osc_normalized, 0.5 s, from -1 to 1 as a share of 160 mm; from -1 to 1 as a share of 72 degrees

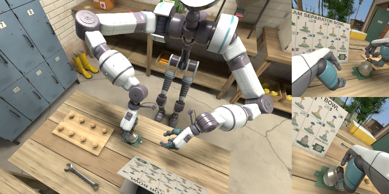R 722 -120 112, -1 -2 -100, 98 -19 -1, 14, tips 24 34 133, 26 83 135, 9 55 92. L 679 80 93, -1 -70 -71, -100 1 0, 19, tips 21 -30 153, 22 -85 155, 9 -54 93. Base. Camera 1013 90 899, -56 -23 -79, -40 92 2

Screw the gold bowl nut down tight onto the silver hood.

[0.006, 0.004, 0.001, 0.003, -0.003, 0.507, 0.76, 0.000, 0.000, 0.000, 0.000, 0.000, 0.000, 0.000, 0.000, 0.000, 0.000, 0.000, 0.000, 0.000, 0.000, 0.000, 0.68, 0.000, 0.000, 0.000, 0.000, 0.000, 0.000, 0.000, 0.000, 0.000, 0.000, 0.000, 0.000]
